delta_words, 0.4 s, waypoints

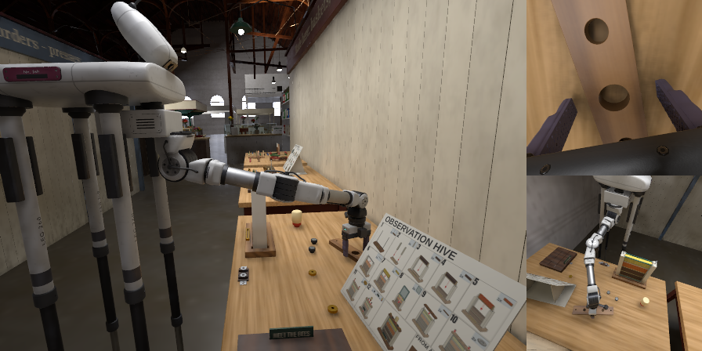R 369 535 1046, 0 100 0, 93 0 36, 90. Base. Camera 560, -1 19 98, 100 3 0

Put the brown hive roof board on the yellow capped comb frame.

R down 8 tipaway 0 B500500500
